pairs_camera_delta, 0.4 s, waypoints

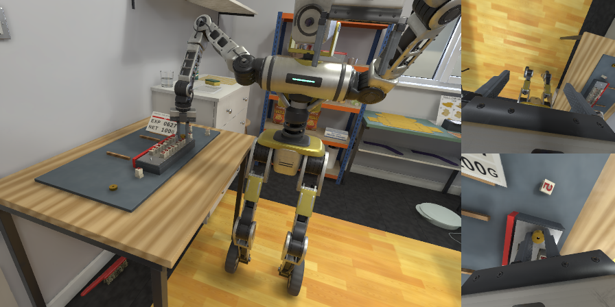R -218 -84 1101, -10 89 44, 98 0 20, 23. L 227 -173 467, -9 90 43, -95 -22 24, 110. Base. Camera 491, 9 -90 -43

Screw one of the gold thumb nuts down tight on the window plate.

R: position x=+0 y=+0 z=+0 rotation rx=-1.1 ry=+7.5 rz=+3.6 grip=-3 | L: position x=+0 y=+0 z=+0 | base forward=+0 left=+0 turn_left=+0.0
